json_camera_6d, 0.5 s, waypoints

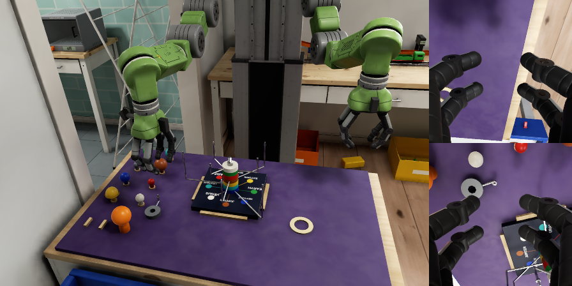R -149 49 863, 6 85 53, 47 -49 73, 39, tips 19 -28 147, 18 27 147, -18 28 147, -18 -28 147. L 374 -7 851, 6 85 52, 99 3 -16, 38, tips 19 27 146, 18 -27 146, -18 -27 146, -18 27 146. Base. Camera 1408, -6 -85 -52
{"right": {"position": [-0.149, 0.049, 0.863], "rotation": [-0.879, -0.208, 0.430, 0.473, -0.493, 0.730], "gripper": 0.039, "thumb": [0.019, -0.028, 0.147], "index": [0.018, 0.027, 0.147], "middle": [-0.018, 0.028, 0.147], "ring": [-0.018, -0.028, 0.147]}, "left": {"position": [0.374, -0.007, 0.851], "rotation": [0.151, -0.522, 0.839, 0.987, 0.031, -0.159], "gripper": 0.038, "thumb": [0.019, 0.027, 0.146], "index": [0.018, -0.027, 0.146], "middle": [-0.018, -0.027, 0.146], "ring": [-0.018, 0.027, 0.146]}, "base": [0.000, 0.000, 0.000]}

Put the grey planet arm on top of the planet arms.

{"right": {"position": [-0.168, 0.135, 0.859], "rotation": [-0.975, -0.067, 0.210, 0.214, -0.518, 0.828], "gripper": 0.039, "thumb": [0.019, -0.028, 0.147], "index": [0.018, 0.027, 0.147], "middle": [-0.018, 0.028, 0.147], "ring": [-0.018, -0.027, 0.147]}, "left": {"position": [0.374, -0.007, 0.851], "rotation": [0.151, -0.522, 0.839, 0.987, 0.031, -0.158], "gripper": 0.037, "thumb": [0.019, 0.027, 0.146], "index": [0.018, -0.027, 0.146], "middle": [-0.018, -0.026, 0.146], "ring": [-0.018, 0.027, 0.146]}, "base": [0.000, 0.000, 0.000]}
